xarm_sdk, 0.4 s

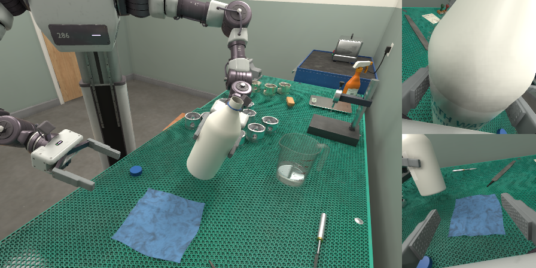R 582 83 927, 40 86 -31, 91 -42 0, 104. L 567 368 951, 75 -60 -27, -51 -79 33, 95. Camera 1033 206 1294, -82 22 -54, 24 97 3
right.set_servo_cartesian([582.1, 83.0, 927.3, 179.3, -72.1, 65.9])
right.set_gripper_position(850)
left.set_servo_cartesian([567.1, 367.6, 951.1, 129.2, -64.5, 15.2])
left.set_gripper_position(773)

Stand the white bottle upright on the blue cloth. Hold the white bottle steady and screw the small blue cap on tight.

right.set_servo_cartesian([582.0, 82.8, 927.4, 179.2, -72.1, 65.9])
left.set_servo_cartesian([615.0, 268.7, 948.3, 159.2, -71.6, -18.1])
left.set_gripper_position(712)
